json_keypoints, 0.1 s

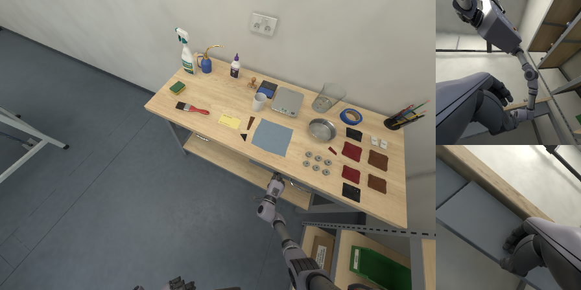R 402 -369 16, 68 -46 -57, 48 -31 82, 16, tips 15 32 124, 22 62 126, 5 63 126, -11 40 66, -27 38 60. L -48 137 52, 23 -92 -32, -34 23 -91, 30, tips 15 -24 124, 22 -69 125, 5 -69 125, -11 -40 67, -27 -38 60. Base. Camera 221 -6 895, 44 -4 -90, -10 -99 0
{"right": {"points": [320.3, -314.3, 84.9, 393.5, -363.6, 1.6, 410.6, -374.9, 31.1], "thumb": [14.7, 31.8, 124.1], "index": [21.8, 62.5, 125.7], "middle": [5.0, 62.9, 125.5], "ring": [-11.3, 40.1, 65.9], "little": [-27.1, 37.8, 59.7]}, "left": {"points": [-75.0, 247.9, 90.0, -56.5, 143.0, 29.3, -39.4, 131.5, 75.1], "thumb": [15.4, -24.1, 124.5], "index": [22.5, -69.5, 125.5], "middle": [5.0, -69.2, 125.2], "ring": [-11.3, -40.1, 66.6], "little": [-27.1, -37.7, 59.5]}, "base": [0.0, 0.0, 0.000]}

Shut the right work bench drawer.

{"right": {"points": [333.6, -322.6, 86.0, 406.0, -371.6, 1.5, 424.5, -383.7, 33.2], "thumb": [14.8, 31.7, 124.1], "index": [21.9, 62.0, 124.9], "middle": [5.0, 67.8, 126.8], "little": [-27.1, 37.8, 59.8]}, "left": {"points": [-73.7, 246.9, 89.7, -55.2, 142.0, 29.0, -38.1, 130.5, 75.0], "thumb": [15.4, -23.9, 124.5], "index": [22.0, -68.8, 125.6], "middle": [5.0, -69.3, 125.1], "ring": [-11.3, -40.1, 66.5], "little": [-27.4, -37.7, 58.7]}, "base": [-0.1, 0.0, 0.000]}
